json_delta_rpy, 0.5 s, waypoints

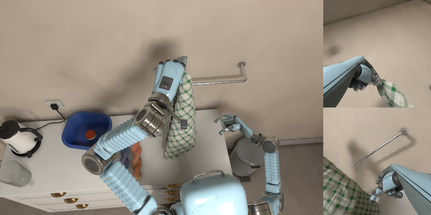R 469 -152 1151, -17 94 -28, 98 17 0, 23, tips 16 56 128, 16 122 127, 6 69 82, -9 63 72, -20 60 63. L 477 61 1603, 58 -28 -77, -70 33 -64, 0, tips 17 -79 126, 18 -94 128, 6 -71 80, -9 -65 57, -22 -62 51. Camera -44 156 2232, 52 -2 -86, -7 -100 -2

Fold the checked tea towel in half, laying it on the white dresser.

{"right": {"position": {"x": -0.1, "y": -0.1, "z": 0.0}, "grip": 0.21, "thumb": {"thumb_x": -0.7, "thumb_y": 0.1, "thumb_z": -0.1}, "index": {"index_x": 0.0, "index_y": 0.2, "index_z": 0.0}, "middle": {"middle_x": 0.1, "middle_y": -0.5, "middle_z": 0.0}, "ring": {"ring_x": -0.1, "ring_y": 0.0, "ring_z": 0.2}, "little": {"little_x": 0.7, "little_y": 0.1, "little_z": -0.1}}, "left": {"position": {"x": -0.2, "y": 0.0, "z": 0.2}, "thumb": {"thumb_x": 1.2, "thumb_y": -18.8, "thumb_z": -7.5}, "index": {"index_x": 4.5, "index_y": 21.2, "index_z": -8.8}, "middle": {"middle_x": 0.2, "middle_y": 1.3, "middle_z": -3.1}, "ring": {"ring_x": -0.3, "ring_y": -0.4, "ring_z": 0.0}, "little": {"little_x": 0.3, "little_y": 0.1, "little_z": 0.4}}}
